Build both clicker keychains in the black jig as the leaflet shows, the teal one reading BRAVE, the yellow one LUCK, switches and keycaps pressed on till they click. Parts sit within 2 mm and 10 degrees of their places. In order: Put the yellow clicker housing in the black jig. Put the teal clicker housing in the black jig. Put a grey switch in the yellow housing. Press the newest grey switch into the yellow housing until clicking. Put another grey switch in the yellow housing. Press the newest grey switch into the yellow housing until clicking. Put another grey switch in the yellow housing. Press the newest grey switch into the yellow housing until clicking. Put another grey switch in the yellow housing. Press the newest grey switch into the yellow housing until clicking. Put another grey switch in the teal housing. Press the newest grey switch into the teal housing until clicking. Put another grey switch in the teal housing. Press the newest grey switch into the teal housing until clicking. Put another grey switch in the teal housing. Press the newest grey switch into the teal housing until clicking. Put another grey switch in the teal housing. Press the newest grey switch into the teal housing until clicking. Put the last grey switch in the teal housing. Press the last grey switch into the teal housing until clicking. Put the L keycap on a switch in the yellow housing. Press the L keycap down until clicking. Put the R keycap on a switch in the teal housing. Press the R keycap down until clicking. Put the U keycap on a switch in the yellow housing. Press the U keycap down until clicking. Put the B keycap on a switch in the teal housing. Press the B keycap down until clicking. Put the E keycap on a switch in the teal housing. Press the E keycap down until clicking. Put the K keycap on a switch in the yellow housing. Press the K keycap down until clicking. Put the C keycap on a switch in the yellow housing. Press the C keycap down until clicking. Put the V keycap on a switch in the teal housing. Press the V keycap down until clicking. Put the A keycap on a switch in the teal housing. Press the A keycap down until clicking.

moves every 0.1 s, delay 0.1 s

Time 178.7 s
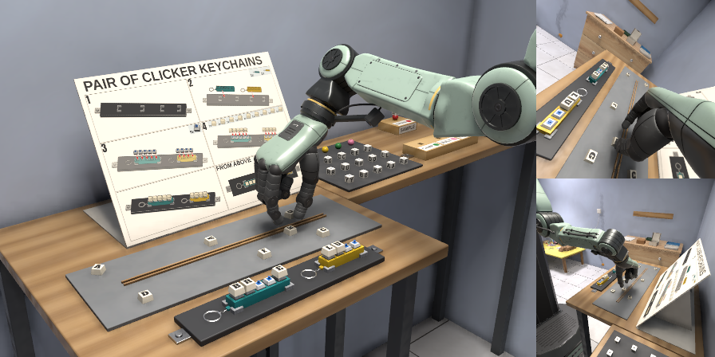C521 R510606482500600500416499445010t520535649i521578650m508552589r486549579e580543432

R501500501
hold
hold
R499506500
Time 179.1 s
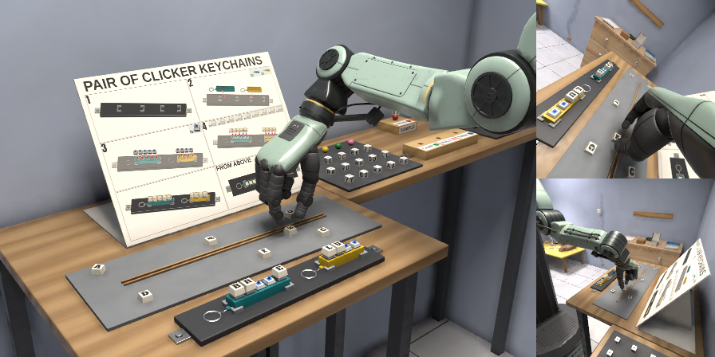C521 R510607483499600500419499442010t520535649i521578650m508552589r486549579e580541434

R500511500
R500511500
R500509500
R500507500
